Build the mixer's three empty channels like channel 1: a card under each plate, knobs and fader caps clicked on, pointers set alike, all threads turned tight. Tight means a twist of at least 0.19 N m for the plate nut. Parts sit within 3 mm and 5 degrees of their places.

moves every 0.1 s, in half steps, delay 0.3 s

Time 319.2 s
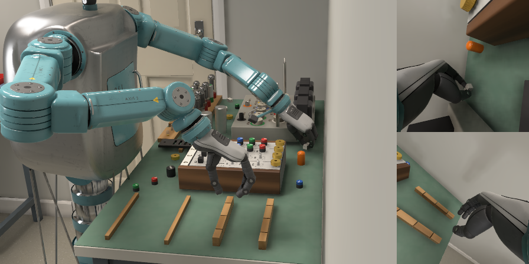C521 R508630499500600500597500477030t515524624i524569626m506569625e420572469 L572657621533588534428500569002t515466624i517442625m507456566e503599683

L425442466501528502500
L415458462500542500500
L409472458500548500500
L406480457501550502500e494486522
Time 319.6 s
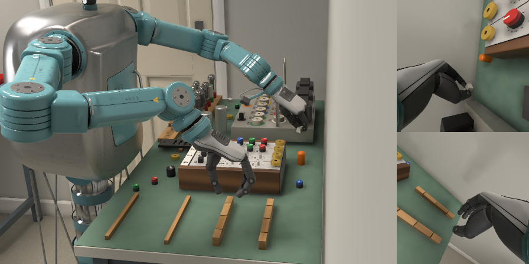C521 R508630499500600500597500477030t515524624i524569626m506569625e420572469 L564641617534588532431500573002t515466624i517442625m507456564e504592687

L406484457501552502500e496486517
L404486456498552501500e498488512
L404486458498550501500
L406486457501550502500t502489496m500499499
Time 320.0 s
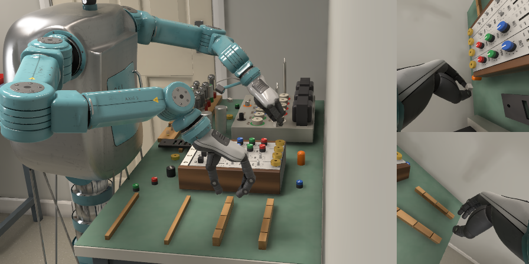C521 R508630499500600500597500477030t515524624i524569626m506569625e420572469 L546634609543588520458500591002t515466624i517442625m507456564e503589693

L408490456501550502500
L411496457498550501500
L422508463498538501500
L438522470501520502500
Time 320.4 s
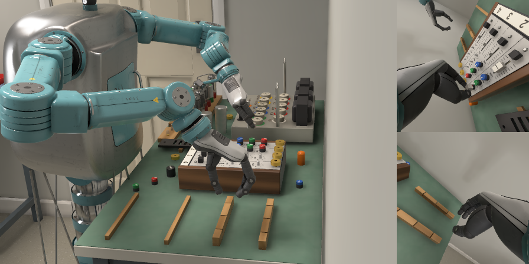C521 R508630499500600500597500477030t515524624i524569626m506569625e420572469 L525631599547588503495500600002t515466624i517442625m507456563e503587694

L457532479
L478534490500502500500
L492526497
L499514498
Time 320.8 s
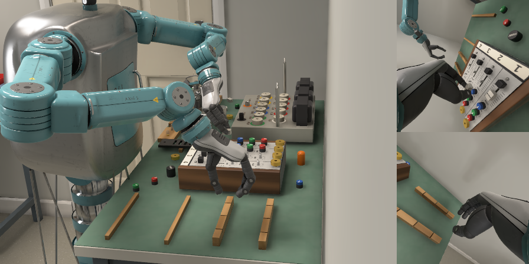C521 R508630499500600500597500477030t515524624i524569626m506569625e420572469 L508632591546588490522500598002t516466623i517442625m507455563e504589690

L500504500
hold
hold
L500504500
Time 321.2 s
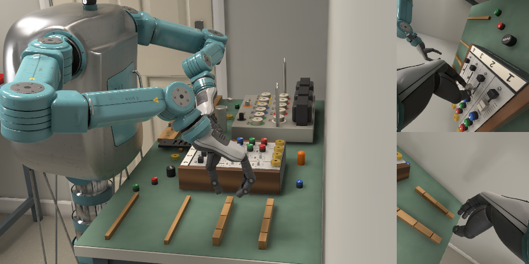C521 R508630499500600500597500477030t515524624i524569626m506569625e420572469 L505638589546588489523500597002t516466623i517442625m507455563e503593688

L503510501
L503512501
L501510502
L500508500
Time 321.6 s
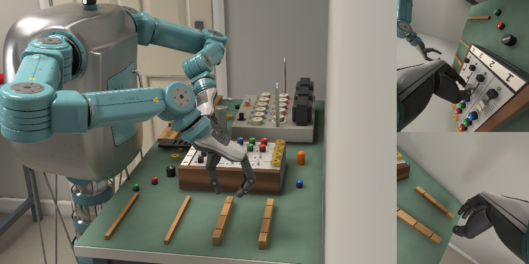C521 R508630499500600500597500477030t515524624i524569626m506569625e420572469 L505638589546588489523500597002t516466623i517442625m507455563e503593688

L500508500
L499510498
L500512500
L500508500
